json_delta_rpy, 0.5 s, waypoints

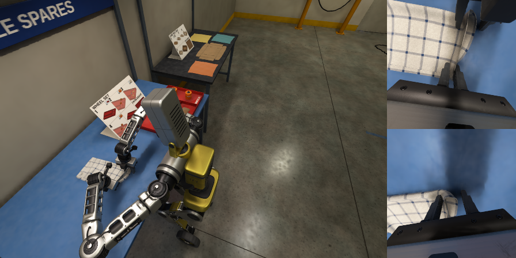R 355 103 14, 3 8 -100, -99 -16 -4, 45. L 373 211 24, 9 -33 -94, -100 -2 -9, 11. Base. Camera -219 475 1005, 25 -63 -74, -93 -37 0

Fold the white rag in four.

{"right": {"position": {"x": 6.6, "y": 0.9, "z": -2.2}, "rotation": {"roll": 0.3, "pitch": -1.1, "yaw": 0.1}, "grip": 0.28}, "left": {"position": {"x": 0.2, "y": 0.1, "z": -0.3}, "grip": 0.05}, "base": {"forward": -0.2, "left": 0.0, "turn_left": 0.0}}
